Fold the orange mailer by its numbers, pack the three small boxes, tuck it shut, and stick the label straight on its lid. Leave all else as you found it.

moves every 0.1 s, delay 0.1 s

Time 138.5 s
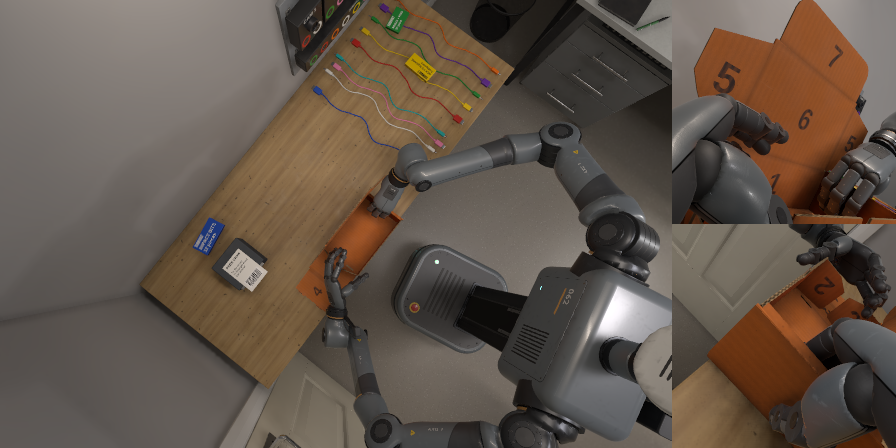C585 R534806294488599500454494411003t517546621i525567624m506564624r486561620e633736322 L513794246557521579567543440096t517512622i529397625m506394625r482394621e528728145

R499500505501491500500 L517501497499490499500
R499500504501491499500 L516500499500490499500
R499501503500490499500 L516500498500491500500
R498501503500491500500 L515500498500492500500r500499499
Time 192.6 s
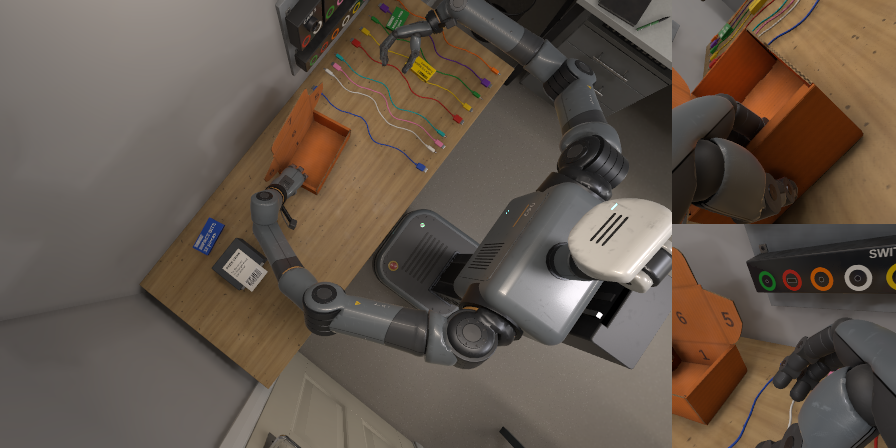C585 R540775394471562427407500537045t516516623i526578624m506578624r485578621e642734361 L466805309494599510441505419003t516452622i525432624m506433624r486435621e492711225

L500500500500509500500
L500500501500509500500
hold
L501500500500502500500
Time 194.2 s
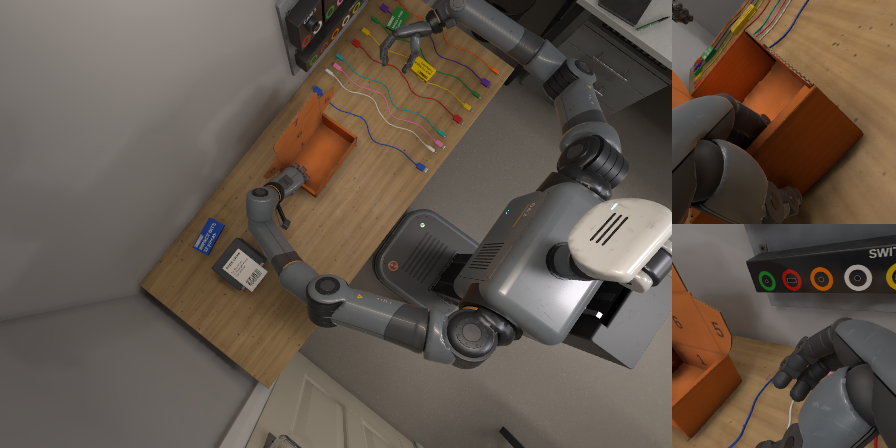C585 R540775394471562427407500537045t516516623i526578624m506578624r485578621e642734361 L466805309496599511431505428031t517469623i527421625m506423624r485425622e493713228

Li500498500m500498500r500498499
Lt500504500i500502500m500502500
Li500503500m500504500
L500499500i500504500m500504500
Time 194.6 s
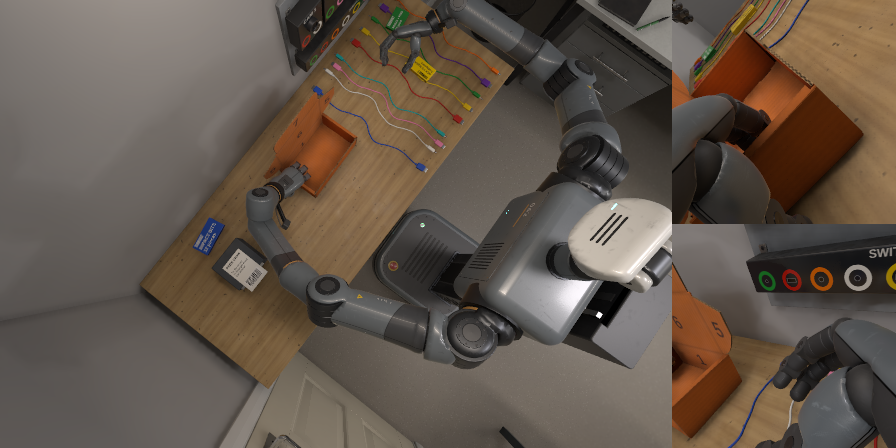C585 R540775394471562427407500537045t516516623i526578624m506578624r485578621e642734361 L466805309496599511431505428050t516483623i527416625m506418624r485421621e493713228

L500497500i500504500
L503487502i500504500
L506476504
L508464504
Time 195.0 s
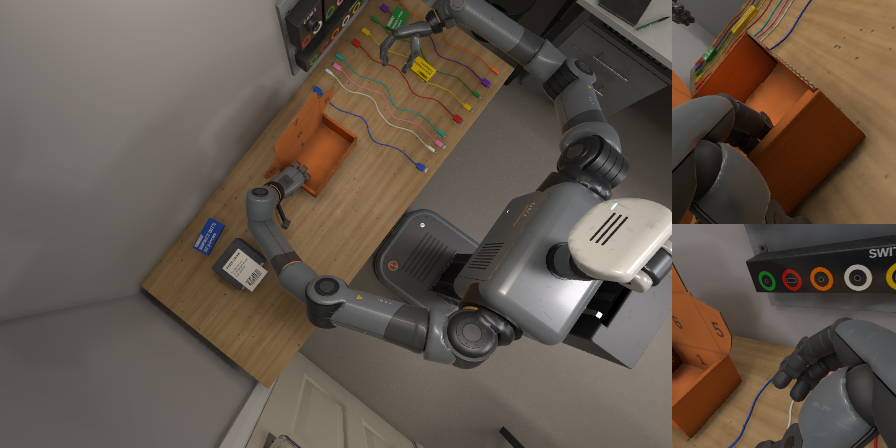C585 R540775394471562427407500537045t516516623i526578624m506578624r485578621e642734361 L467801309496599511431505428046t516484623i526421625m506422624r485421621e492708227

L509459502500500499500
L511466502501496494500
L512478502501492489500
L511489503502489486500e499498492
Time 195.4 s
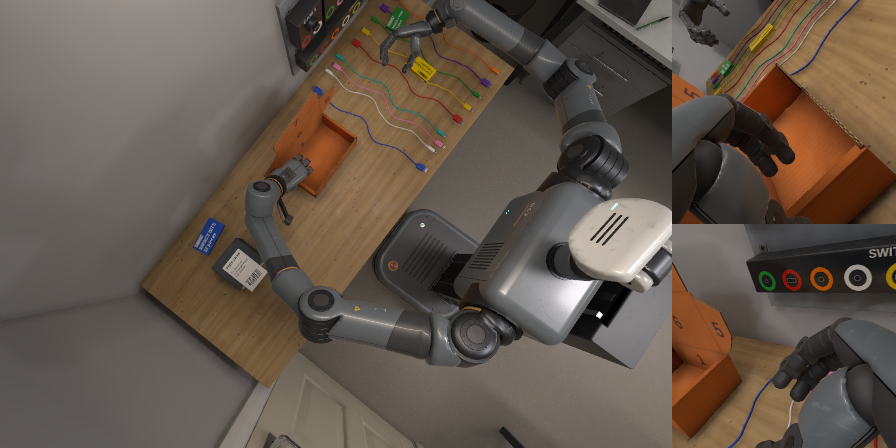C585 R540775394471562427407500537045t516516623i526578624m506578624r485578621e642734361 L471786310500599512435509425046t516484623i526422625m506422624r485421621e489699221

L510494504502488485500
L511497504502489485500
L511496504502489486500
L511496504502489486500
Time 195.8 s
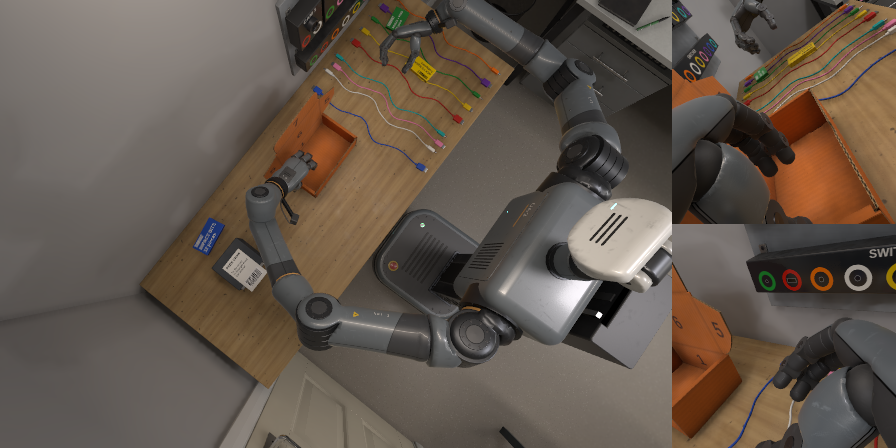C585 R540775394471562427407500537045t516516623i526578624m506578624r485578621e642734361 L477783312520597516452524416046t516484623i526422625m506422624r485421621e489701218

L511497503503488486500
L511497503503488486500
L511497503502489486500
L512497504502489486500
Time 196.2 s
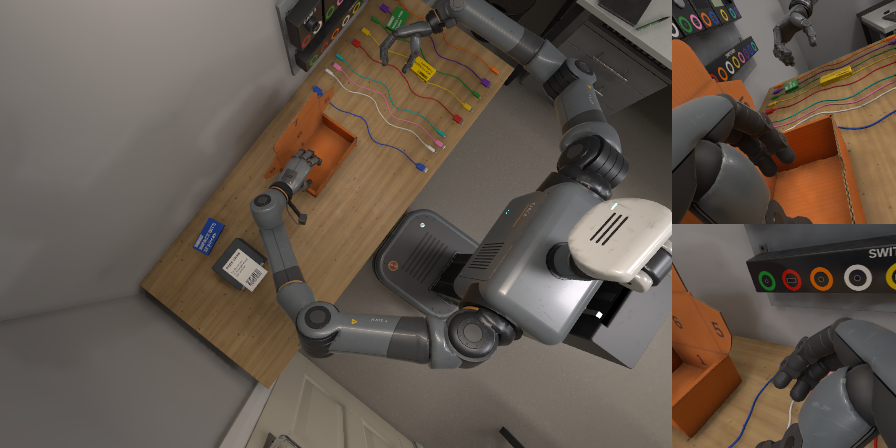C585 R540775394471562427407500537045t516516623i526578624m506578624r485578621e642734361 L482781314536590524474535410046t516484623i526422625m506422624r485421621e489705213

L511496504502489486500
L511497503503489486500
L512498503503489486500
L513498504502488486500
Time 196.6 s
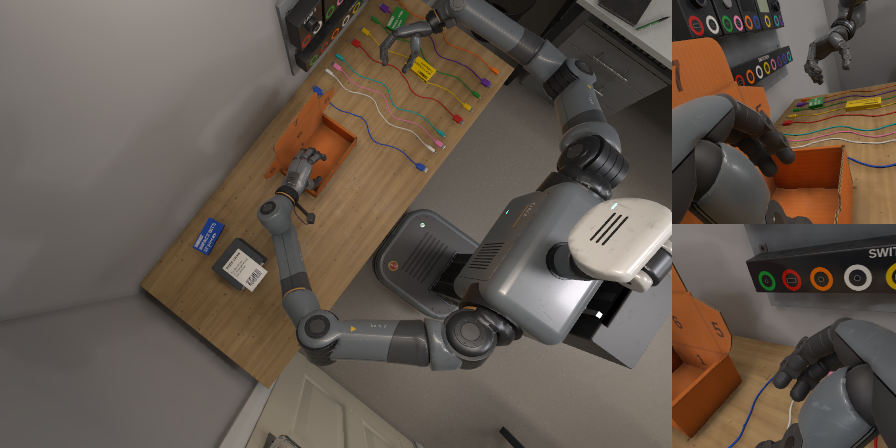C585 R540775394471562427407500537045t516516623i526578624m506578624r485578621e642734361 L487779316549580534497541409046t516484623i526422625m506422624r485421621e490709208

L513497505502488486500
L513498505502489486500
L514499507502489486500
L515499508503489486500
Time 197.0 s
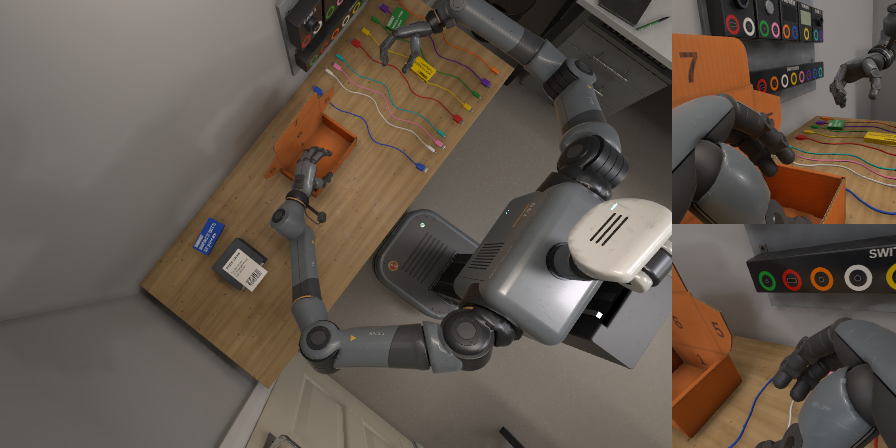C585 R540775394471562427407500537045t516516623i526578624m506578624r485578621e642734361 L493778319558567546522541412046t516484623i526422625m506422624r485421621e492715202

L517500509503489486500
L518500511502488486500
L518500513502488486500
L518501513502489486500
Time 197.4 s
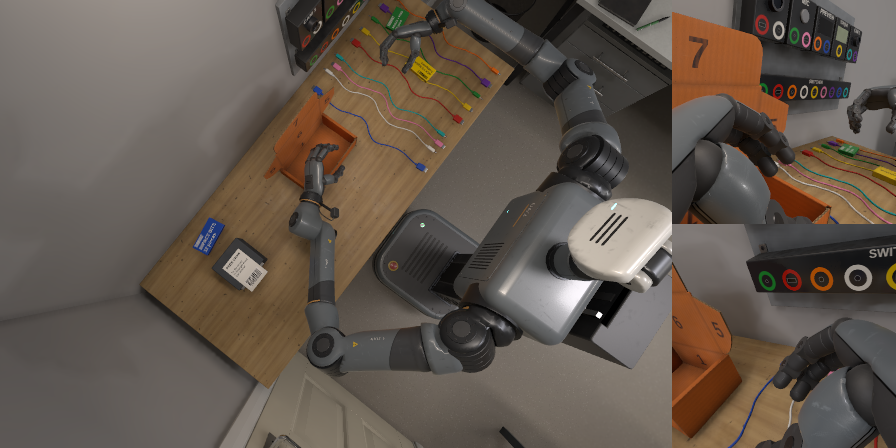C585 R540775394471562427407500537045t516516623i526578624m506578624r485578621e642734361 L501777324562552559546537419046t516484623i526422625m506422624r485421621e498727198

L519502513502489486500
L520501513502488486500
L520501513503488486500
L520501513503489486500
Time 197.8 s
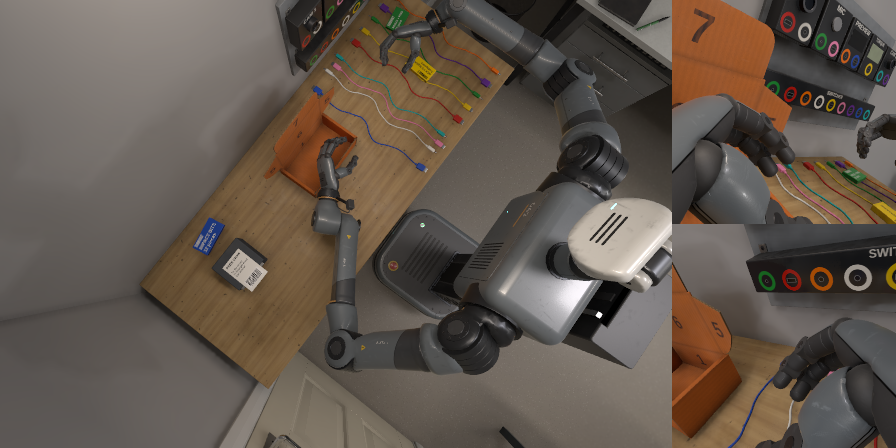C585 R540775394471562427407500537045t516516623i526578624m506578624r485578621e642734361 L509777331561537570566527429046t516484623i526422625m506422624r485421621e512746195

L520501514502489486500
L519501514502488486500
L519502514502488486500
L519503515502489487500
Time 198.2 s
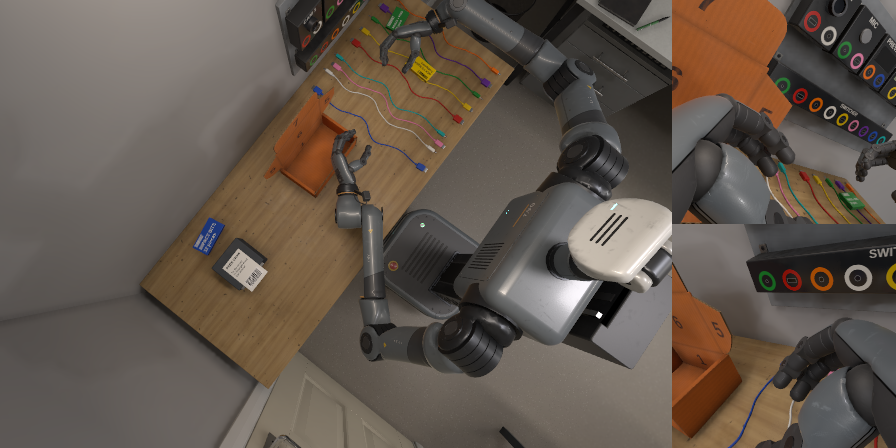C585 R540775394471562427407500537045t516516623i526578624m506578624r485578621e642734361 L516776337554522581581513443046t516484623i526422625m506422624r485421621e538764200

L517505516502490488500
L510510516501493492500
L503513515
L499508509500499499500
